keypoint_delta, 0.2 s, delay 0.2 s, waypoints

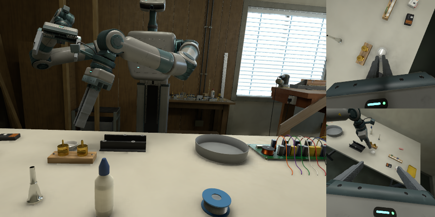R -425 -32 783, 20 67 -71, -92 -12 -37, 128. L -238 171 547, -31 93 -22, -59 -1 81, 12. Camera 248, 1 21 98, 100 -6 0

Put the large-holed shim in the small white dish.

R501500500500499500500499500 L475518495503498489500498498
